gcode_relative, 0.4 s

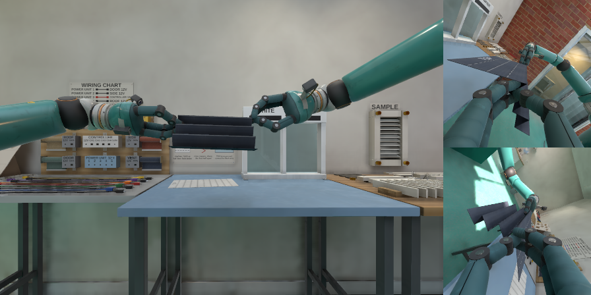R 606 -84 1053, -9 96 -28, 35 29 89, 0, tips 0 -2 142, 12 1 143, -12 1 145. L 593 103 1037, 12 -99 -9, -82 -15 55, 0, tips 0 0 142, 12 -2 145, -12 -2 144. Base. Head 0 0. Camera 185 0 981, 100 0 0, 0 -100 0

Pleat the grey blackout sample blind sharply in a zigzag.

T1 G91 G1 X-0.5 Y-6.8 Z0.1 A-0.1 B-2.3 C-0.1 S0.0
T1 M100 (thumb) 0.0 -1.1 0.9
